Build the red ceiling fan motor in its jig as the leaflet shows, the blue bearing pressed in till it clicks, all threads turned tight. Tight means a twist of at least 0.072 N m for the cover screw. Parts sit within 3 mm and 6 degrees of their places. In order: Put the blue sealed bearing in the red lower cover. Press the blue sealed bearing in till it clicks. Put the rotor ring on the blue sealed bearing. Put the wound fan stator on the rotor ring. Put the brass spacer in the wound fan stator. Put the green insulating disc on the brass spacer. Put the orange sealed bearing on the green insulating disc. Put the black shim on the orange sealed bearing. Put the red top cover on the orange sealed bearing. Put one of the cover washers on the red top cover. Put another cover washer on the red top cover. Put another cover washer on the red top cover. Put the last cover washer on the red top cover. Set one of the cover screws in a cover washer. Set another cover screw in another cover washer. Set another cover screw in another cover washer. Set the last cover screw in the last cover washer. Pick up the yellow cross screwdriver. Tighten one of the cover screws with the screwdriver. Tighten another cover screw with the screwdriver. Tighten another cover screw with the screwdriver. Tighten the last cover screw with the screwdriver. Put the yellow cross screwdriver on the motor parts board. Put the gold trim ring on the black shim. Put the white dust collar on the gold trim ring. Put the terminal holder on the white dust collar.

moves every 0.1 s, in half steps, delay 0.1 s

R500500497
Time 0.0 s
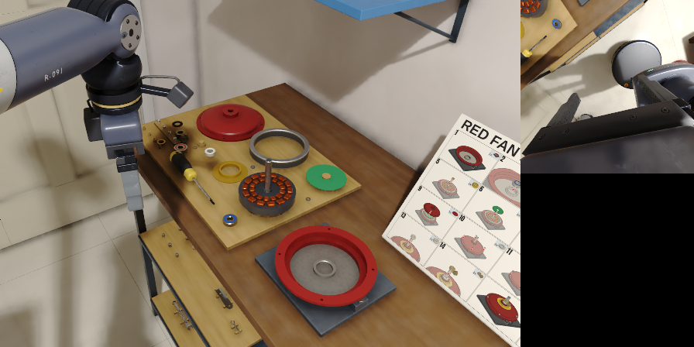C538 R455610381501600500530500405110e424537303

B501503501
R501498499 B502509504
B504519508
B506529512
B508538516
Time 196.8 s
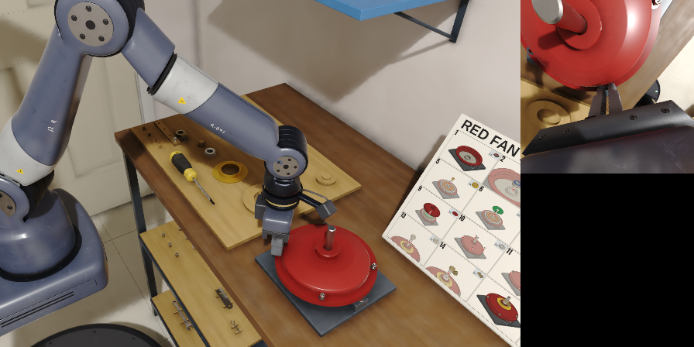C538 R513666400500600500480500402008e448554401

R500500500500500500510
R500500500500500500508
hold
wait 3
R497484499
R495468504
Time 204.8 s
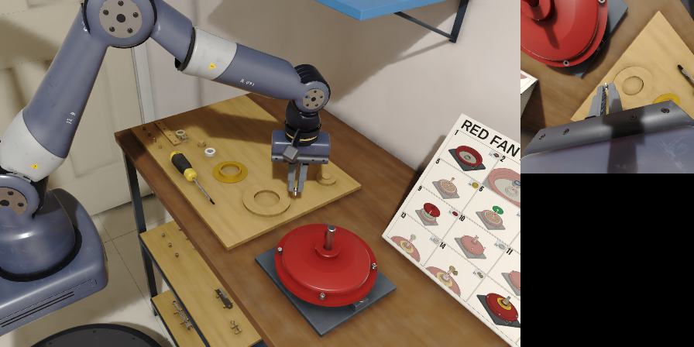C538 R528655428499600500400500509008e456561412

R563516441499516498500
R538520464
R517512485
hold
R498498501
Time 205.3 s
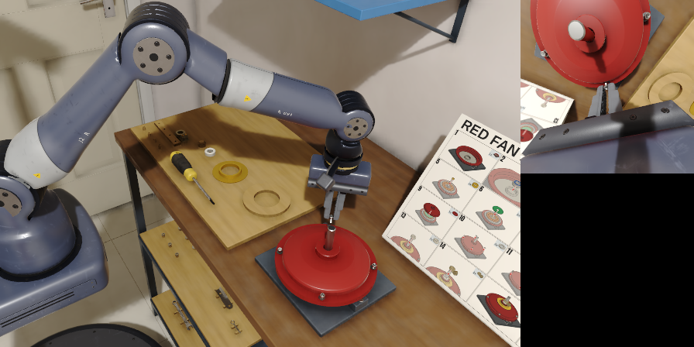C538 R541659417500600500402500519008e463568409

hold
hold
R497498499
R496498500
hold
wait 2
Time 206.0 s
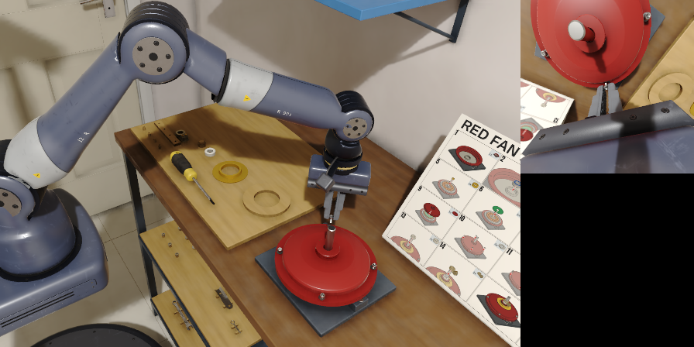C538 R540659417500600500402500519008e463567409

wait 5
R499512507
R499526512
R500530509
R499522503
R498510501
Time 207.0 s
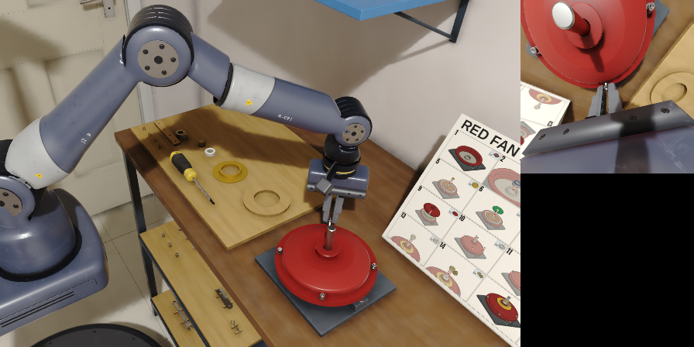C538 R541664419500600500402500519008e464569410

hold
hold
R499504498
R498510496
R496508497
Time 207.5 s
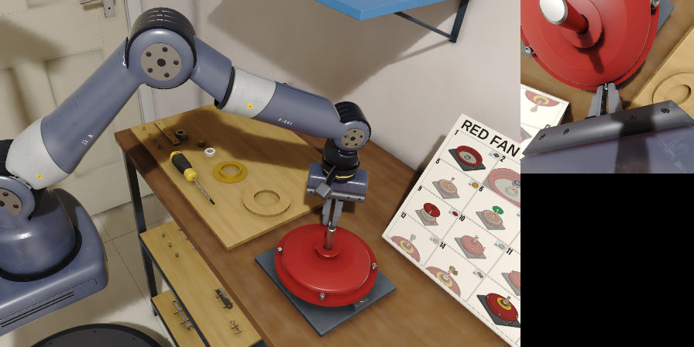C538 R541666419500600500402500519008e465570410

hold
hold
R497500499500500500510
R497500499500500500508
hold
R497498499
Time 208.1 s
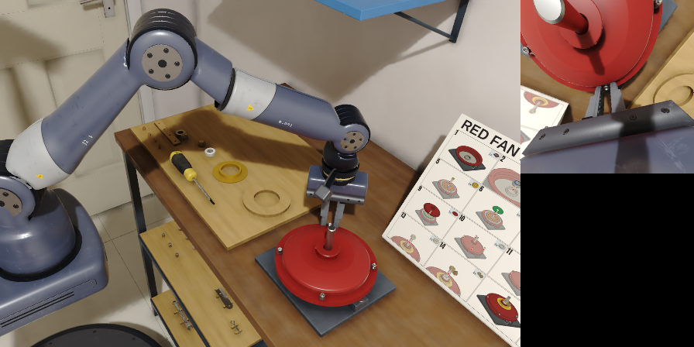C538 R541667419500600500402500519016e465570410

hold
hold
R497480499
R493464503
R470462516500496500500
R443470534500492500536
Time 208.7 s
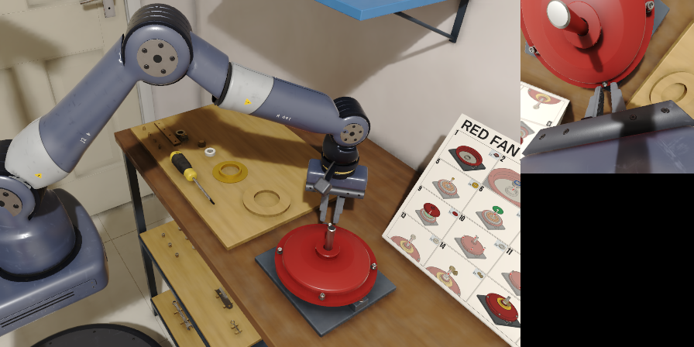C538 R539662420500600500402500519016e464568410

R417478553500486500500
R398488564500478500500
R391494568500470500500
R389498569501466502500
R389502569501460502500
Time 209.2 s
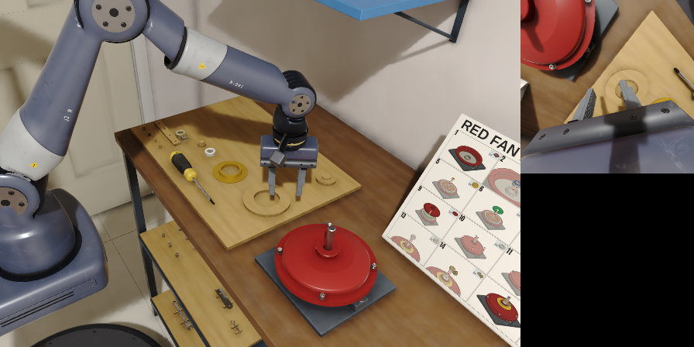C538 R515658436501600500400501499051e448555416

R391504568501456502500
R391504568500456500500
R391506570500458500500
R391508570501462502500
R392508567501468502500
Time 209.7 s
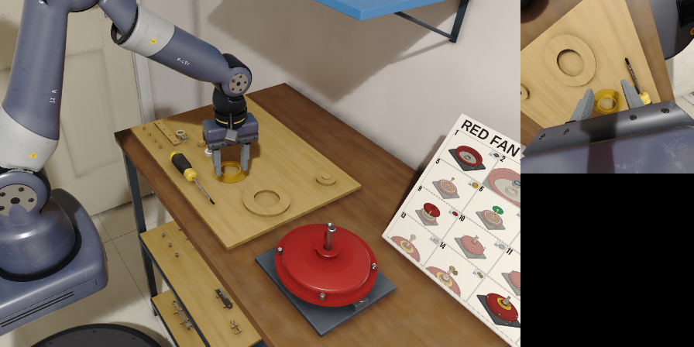C538 R482660457501600499410500457052e428546423

R396508565501476502500
R403508562501482502500
R423508548
R450506530
R476502516
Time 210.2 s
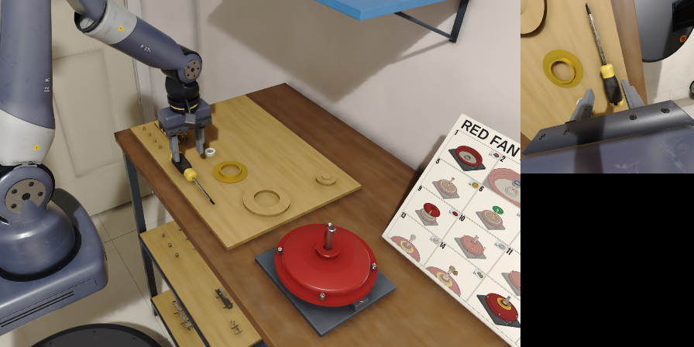C538 R460663471500600499417500445052e420544427

hold
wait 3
R499500498
hold
R502500499
R502500499
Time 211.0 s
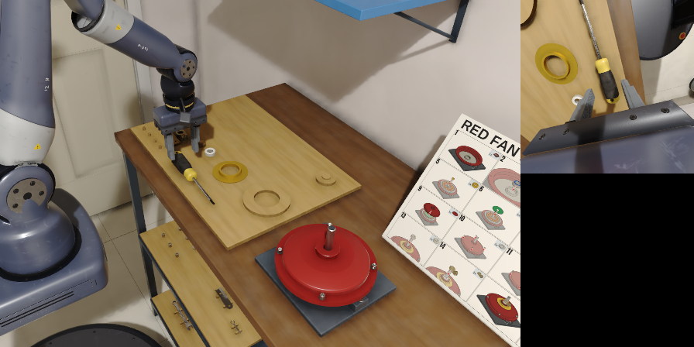C538 R458663472500600500416500445052e419544428

hold
hold
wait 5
R499504498489498492500
R496506500474498483500
R493510503456498472500
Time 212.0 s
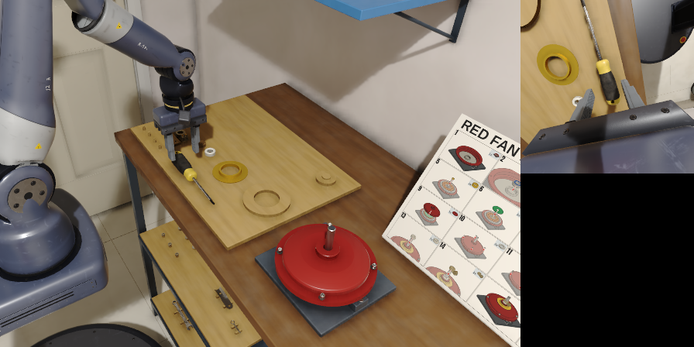C538 R458664472504600494417500444052e419544429

R494510505442498461500
R494510505436498455500
R495510504439500456500
R495518504457500470500
R495528504477500484500
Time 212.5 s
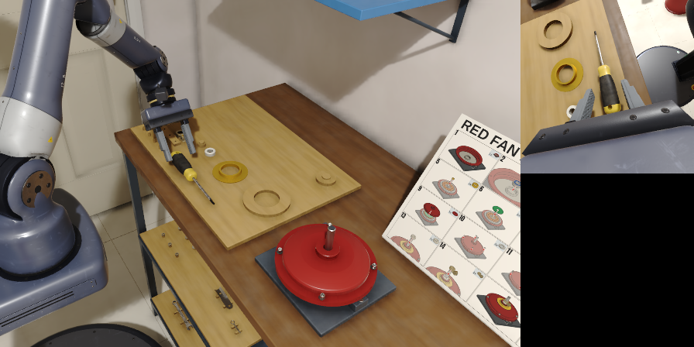C538 R456667474536576446417500444052e416555452

R497534499490500494500
R499534498
R501520497
hold
hold
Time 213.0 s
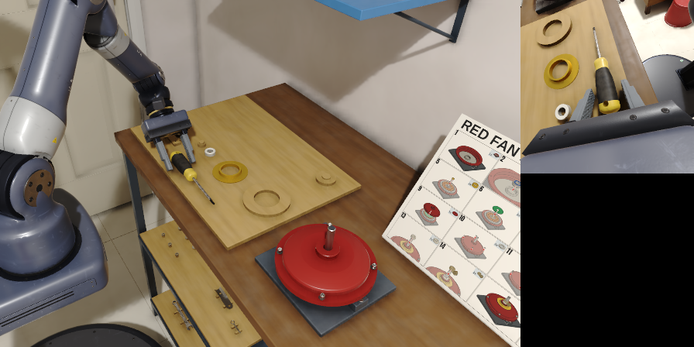C538 R456674475540570441417500444052e416564462

hold
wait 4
R501498497500500500460
R501498497500500500460
R501498497500500500460
R499498498500500500463
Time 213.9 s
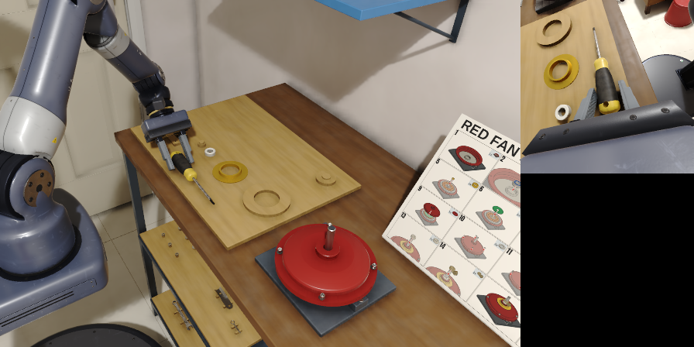C538 R456674475539571441417500444034e417564462

hold
hold
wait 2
R503484496509500505500
R504464494519500511500
R504438489530500521500
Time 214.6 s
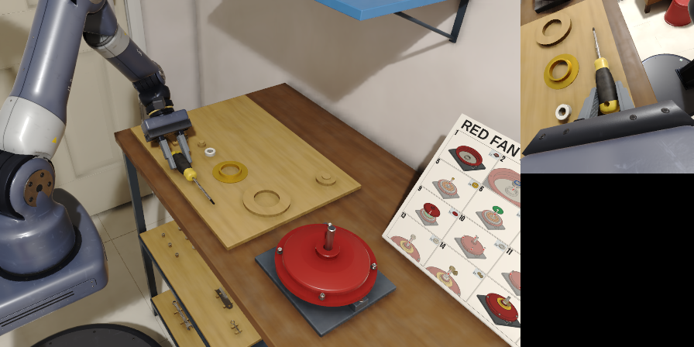C538 R456673475538573443417500444032e417562460

R506416488540500528500
R513404481550500534500
R519404471555500536500
R528408460558502537500
R534416450558502539500
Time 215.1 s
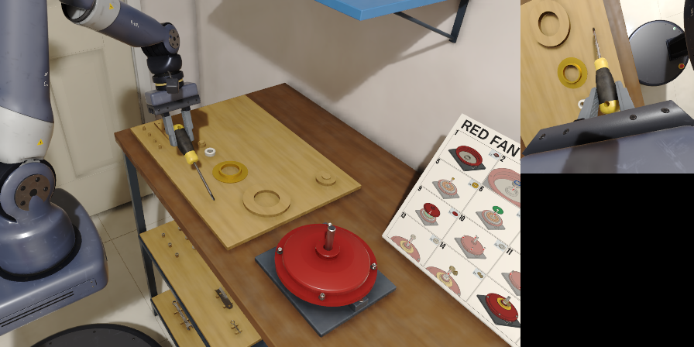C538 R459651470515596477417500444032e413543428

R540430441557500541500
R544444435557498541500
R550462429558500539500
R552480428558500537500
R544494439548500530500
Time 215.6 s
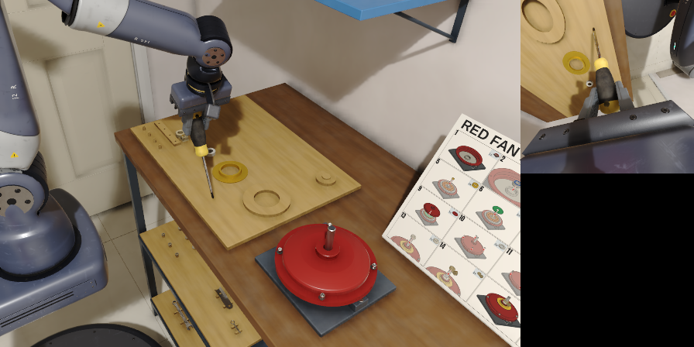C538 R471633452475590536417500444032e418540407

R532502456535500521500
R516510477517500512500
R506518488
hold
R499504498
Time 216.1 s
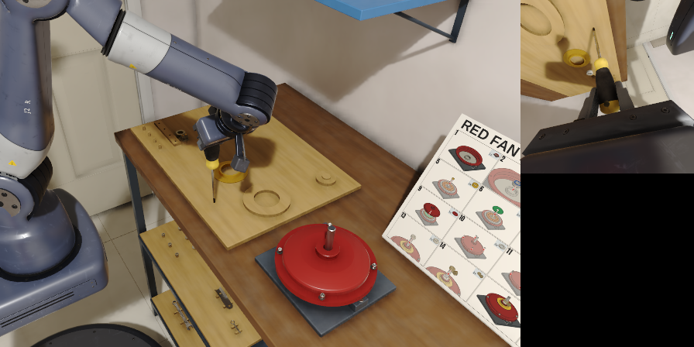C538 R477636443463575554417500444032e430544405

hold
hold
R500504500
R500506500
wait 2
R498506501499500498508
hold
R500506500492500493500
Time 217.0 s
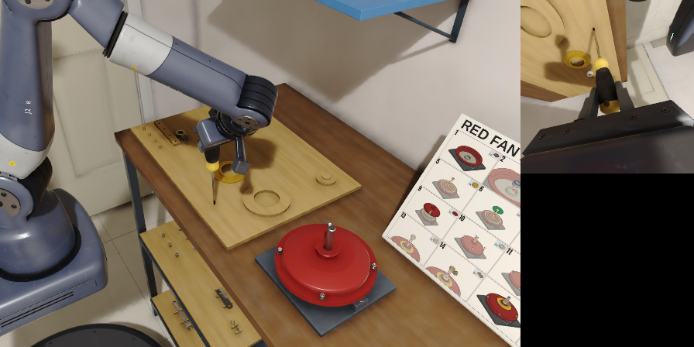C538 R477636443463575554417500444032e430544405

R501506497483500488500
R500508496473500482508
R500508496468500480500
R500506496467500478500
R502506495467500478500
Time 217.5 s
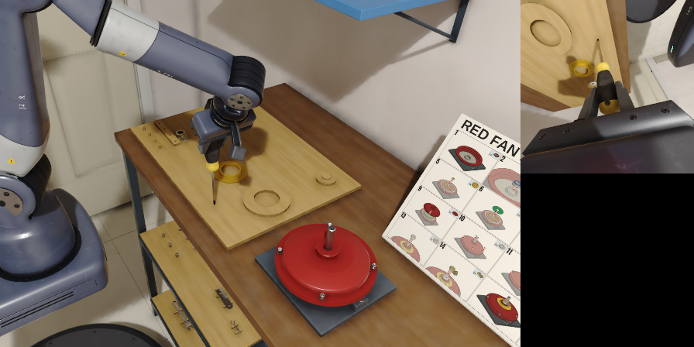C538 R478636443473587541417500444032e423541406

R502504495465500479500
R502504495465500479508
R501502493468500480500
R501502493471500481500
R503502496477498484500
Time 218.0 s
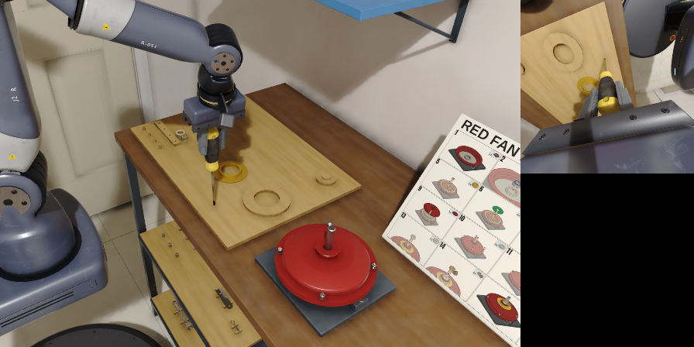C538 R478637442492599512417500444032e414539408

R503500496487498491500
R501498497496500495500
hold
hold
hold
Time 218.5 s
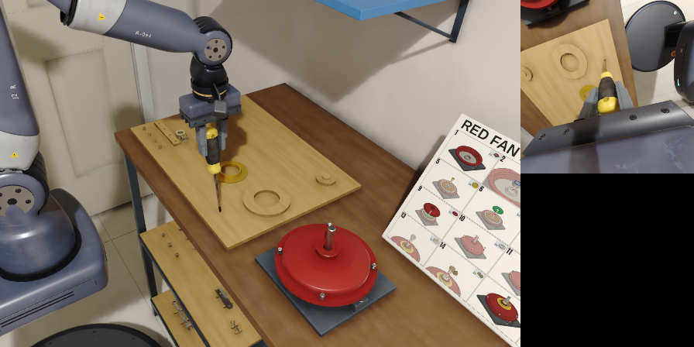C538 R479637441500600501417500444032e411539409

hold
hold
R500500500498500501500
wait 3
R499502498
hold
R499502498
hold
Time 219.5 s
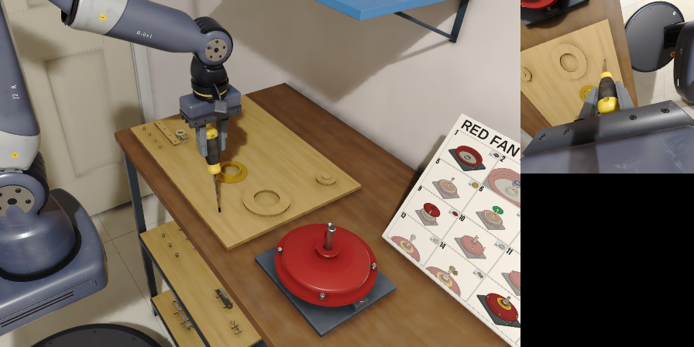C538 R479638441500600500417500444032e412539409

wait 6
R508502485
R517502472
R521502465
R518504469
R510506480
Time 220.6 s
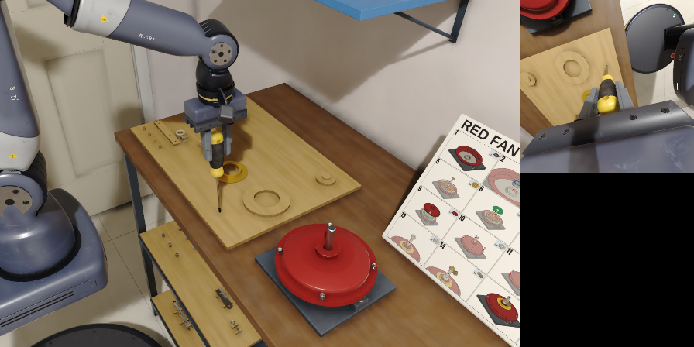C538 R482637436500600501417500444032e413539408

R505506491
hold
hold
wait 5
R499506498499500498490
hold
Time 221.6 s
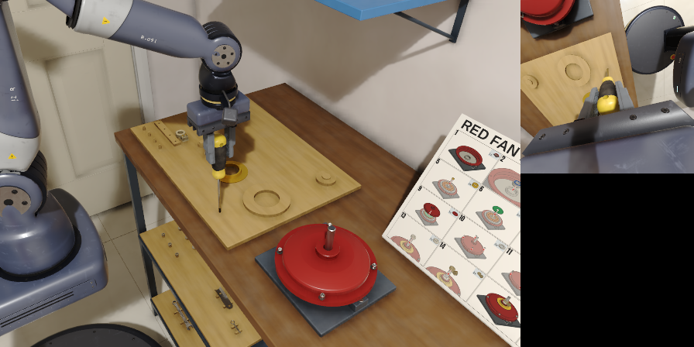C538 R483637434500600500417500444032e413539408

hold
hold
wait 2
R501490497498494501500
R505474493500484500500
R515464484500458500500
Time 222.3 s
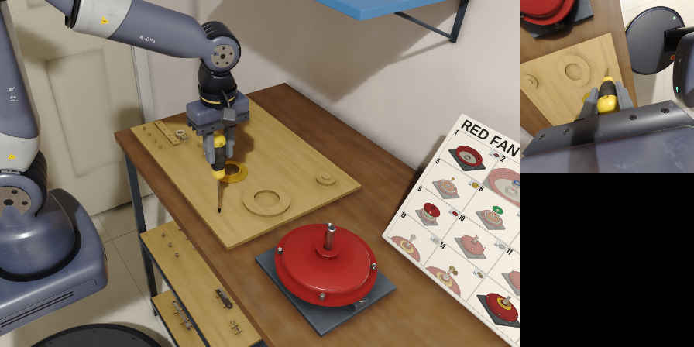C538 R483637434500600500418500443031e413539408

R522464472500432500500
R525470468500416500500
R526478470500410500500
R523484474500410500500
R519486475502408499500
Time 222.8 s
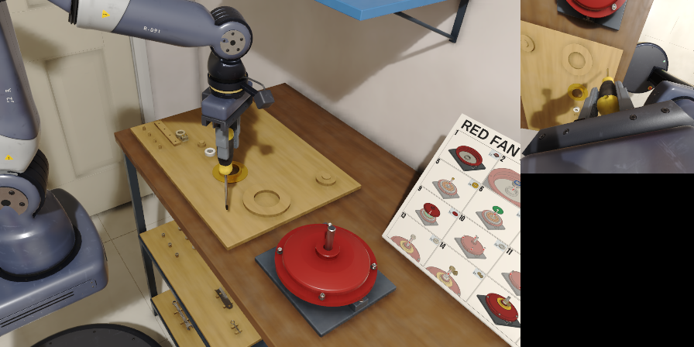C538 R489628427500600500475500403031e414539406

R518488478501408497500
R516492479499410498500
R515492480500410500500
R515492480500408500500
R516492481500408500500
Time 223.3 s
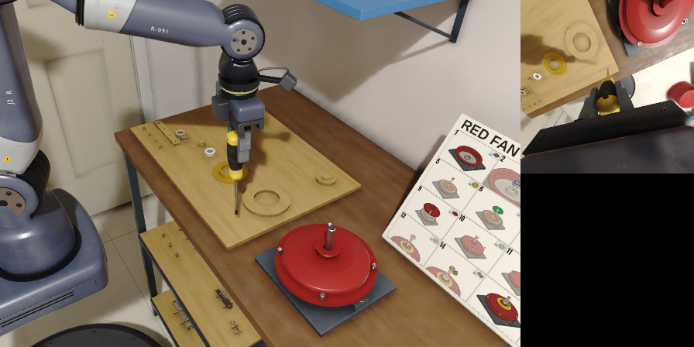C538 R494625422500600500549500413031e415539406

R516492481499410498500
R515494480499410498500
R515494480500410500500
R517494481500408500500
R516494479500408500500
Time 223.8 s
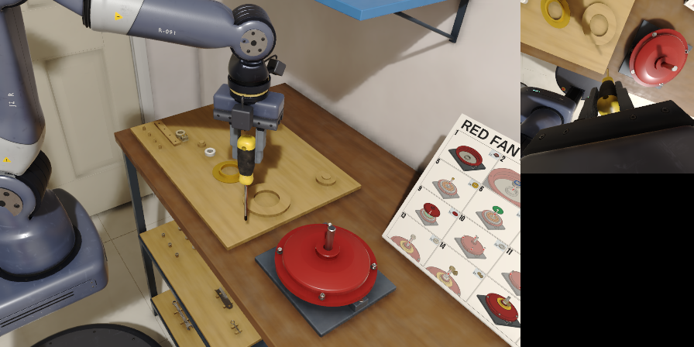C538 R498624416500600500599500489031e419540405

R518494478500410500500
R519494475502408499500
R522494472501408497500
R525494468499410498500
R529496464499414498500
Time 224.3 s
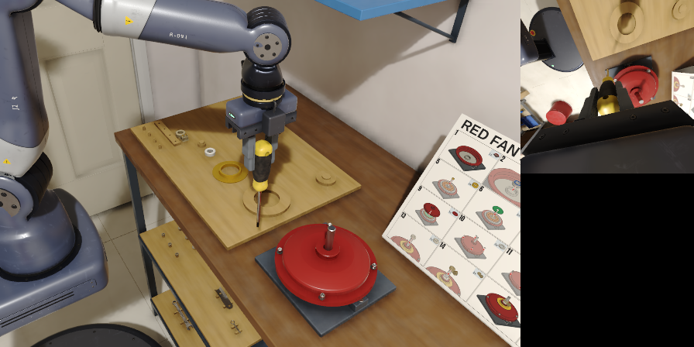C538 R503622410500600500579500562031e422541404

R532500460500420500500
R527504465500444500500
R519510475500470500500
R509506487
hold
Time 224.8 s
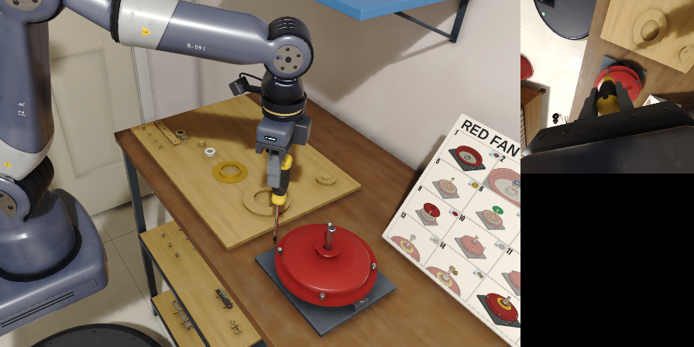C538 R511623401500600500530500595031e429544401

hold
R500498500500498500500
hold
hold
hold
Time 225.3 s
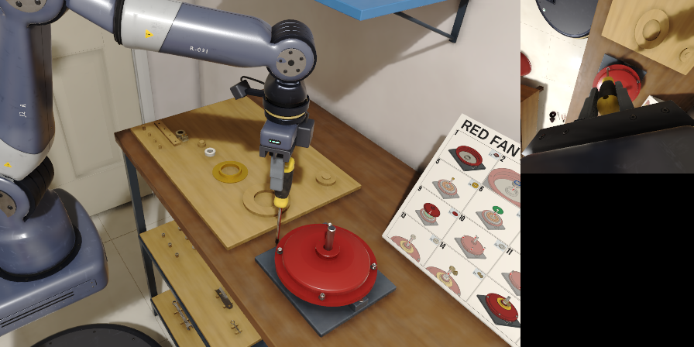C538 R511624401500600500529500596031e430544401

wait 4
R504508498
R509516496
R507520497
R504518498
hold
R497504499
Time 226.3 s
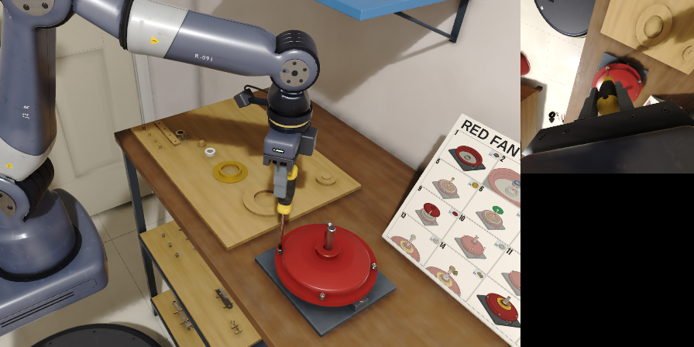C538 R513627400500600500529500596031e432545401

hold
hold
R500504500500550500500
R501504502500600500500
R503504501501618502500
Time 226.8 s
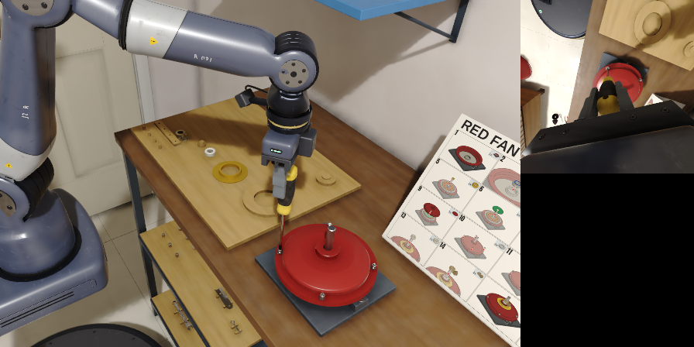C538 R513627400500600500552500586031e432545401

R503504501499620503500
R503504501498622501500
R503504501498620501500
R502504499498620501500
R502504499499620503500
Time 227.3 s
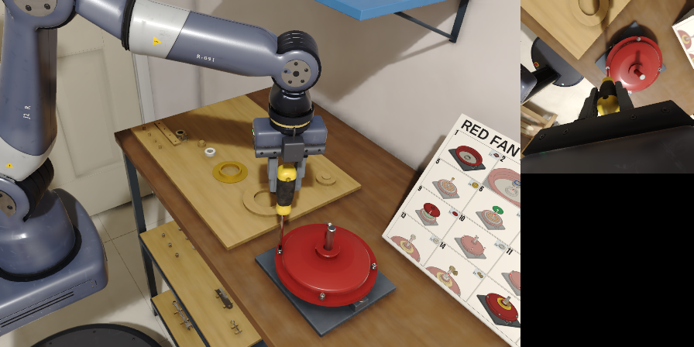C538 R514627401500600500600500502031e433545401

R501504497499620503500
R501504497501618502500
R500504496501620502500
R500504496501622502500
R500504496499622503500
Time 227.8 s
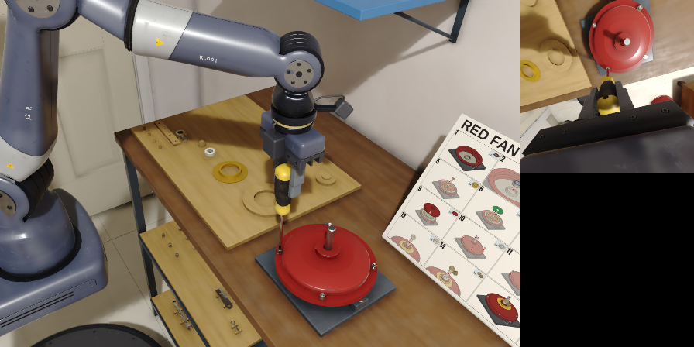C538 R515627400501600500535500406031e433545401

R498504496499620503500
R496504497501620502500
R496504495501620502500
R496504497501620502500
R495504498501620502500
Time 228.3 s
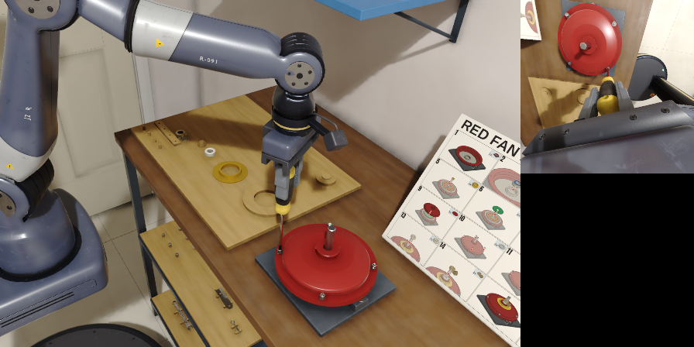C538 R515627399500600500439500421031e434545401

R495504498500620500500
R494504501500620500500
R496504500501622502500
R496504500501612502500
R496504502500572500500
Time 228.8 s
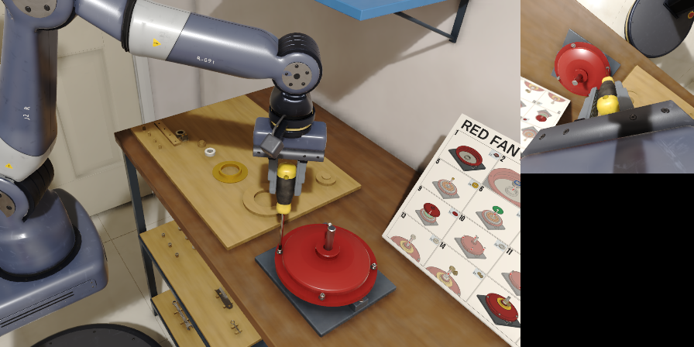C538 R514627398500600500402500520031e433545401

hold
hold
hold
R499496498
R499490498500492500500
R501488497500450500500
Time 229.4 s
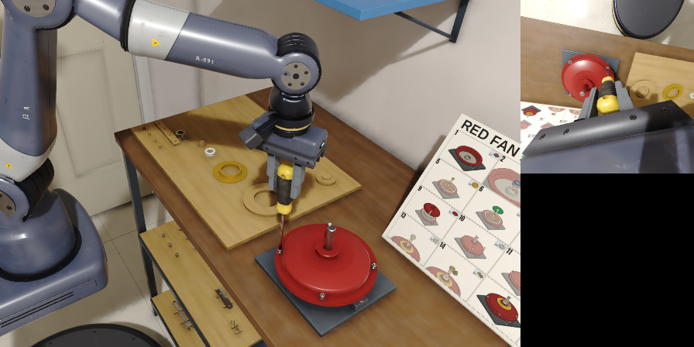C538 R514627398500600500413500549031e432545401

R502494499500406500500
R504498500502386499500
R504498500502382499500
R503498501500382500500
R501500502499382498500
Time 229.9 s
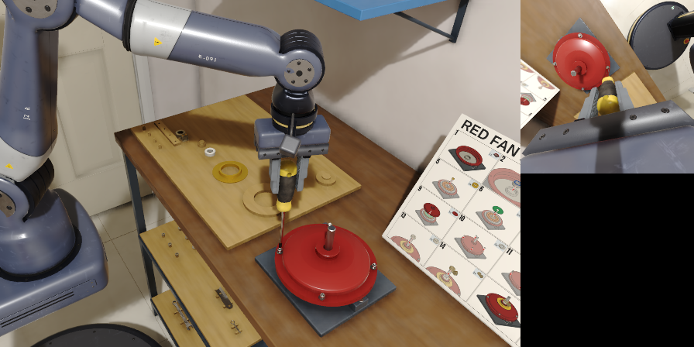C538 R515626398500600500408500461031e433545401

R502500504501380497500
R502498504500382500500
R502498504500380500500
R500500504500380500500
R497500504500380500500
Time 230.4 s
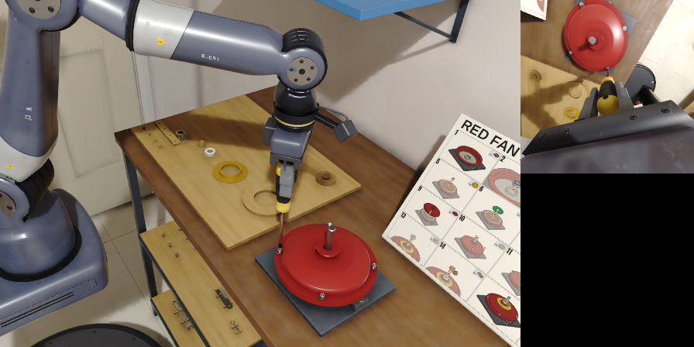C538 R515626399500600500484500401031e434546401

R495498504500380500500
R495498504502380499500
R495498503502380499500
R496500500499380498500
R496498500499382498500
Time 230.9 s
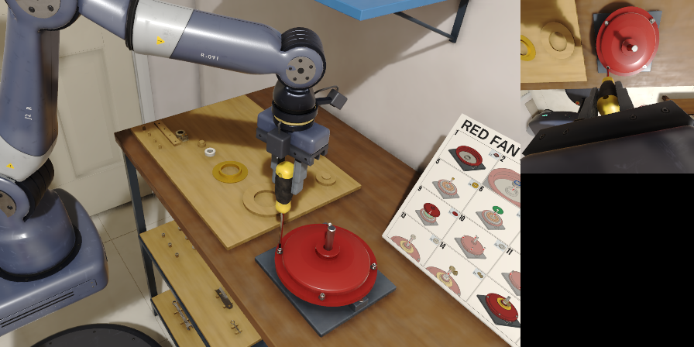C538 R515626400500600500582501443031e433545401

R494498501500380500500
R493498499500382500500
R495498498502382499500
R496498497502382499500
R496500495499382498500
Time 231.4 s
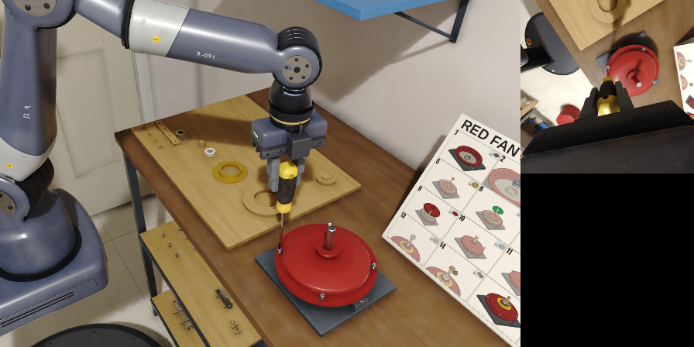C538 R514626400500600500587500549031e432545401

R496504495499388498500
R496508497500430500500
R499512498500482500500
R501508502500546500500
R501506502500594500500
